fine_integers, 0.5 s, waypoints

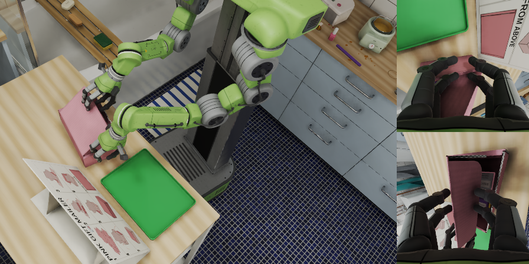R 478 -121 989, 59 -5 -81, -81 6 -59, 44, tips 18 -30 146, 18 29 146, -18 30 146, -18 -30 146. L 537 49 931, 33 -17 -93, 94 -6 35, 19, tips 18 18 146, 18 -17 146, -18 -15 146, -18 18 146. Base. Camera 778 657 2157, -41 -35 -84, -80 58 15
47803,-12110,98948,-17990,19361,-6348,4385,1846,-3045,14586,1842,2940,14582,-1842,2959,14564,-1842,-2969,14556,53729,4854,93088,20537,18701,1926,1903,1833,1755,14617,1842,-1748,14645,-1842,-1532,14609,-1842,1771,14622,0,0,0

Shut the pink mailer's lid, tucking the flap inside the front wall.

47909,-12115,98887,-17981,19333,-6359,4203,1846,-3046,14595,1842,2816,14598,-1842,2881,14566,-1842,-2693,14584,53789,4849,92906,20540,18705,1920,1842,1833,1717,14615,1842,-1806,14616,-1842,-2932,15009,-1842,1696,14614,-2,0,-1
